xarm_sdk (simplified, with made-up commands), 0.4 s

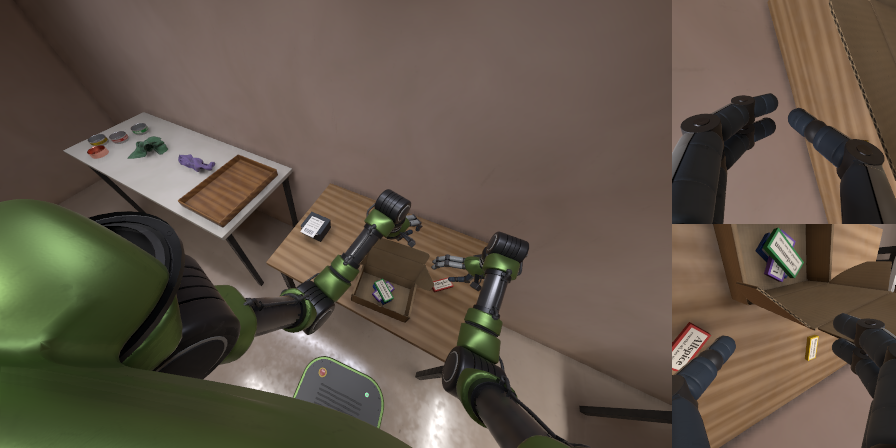R 572 -200 255, -1 62 -79, -1 79 62, 82, tips 0 -51 146, 12 48 147, -12 49 147. L 634 -44 353, 60 -51 -62, -47 40 -79, 9, tips 0 12 145, 12 -14 147, -12 -14 147. Base. Camera 103 27 1007, 55 23 -80, 39 -92 0
right.set_servo_cartesian([571.5, -200.1, 254.7, 141.9, -0.1, -179.5])
right.set_gripper_position(554)
right.move_thumb(0.0, -50.7, 145.6)
right.move_index(11.5, 48.4, 146.9)
right.move_middle(-11.5, 48.8, 146.7)
left.set_servo_cartesian([633.5, -44.1, 353.1, -128.2, -0.1, -130.1])
left.set_gripper_position(60)
left.move_thumb(0.0, 12.2, 145.4)
left.move_index(11.5, -13.6, 146.8)
left.move_middle(-11.5, -13.9, 146.8)
base.move(0.0, 0.0, 0.0)

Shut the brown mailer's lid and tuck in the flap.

right.set_servo_cartesian([571.4, -200.0, 254.6, 141.9, -0.2, -179.5])
right.set_gripper_position(557)
right.move_thumb(0.0, -50.9, 145.7)
right.move_index(11.5, 48.8, 146.9)
right.move_middle(-11.5, 48.3, 146.7)
left.set_servo_cartesian([633.4, -44.0, 353.1, -128.2, -0.1, -130.1])
left.set_gripper_position(0)
left.move_thumb(0.0, 5.8, 145.4)
left.move_index(11.5, -5.4, 146.8)
left.move_middle(-11.5, -4.5, 146.9)
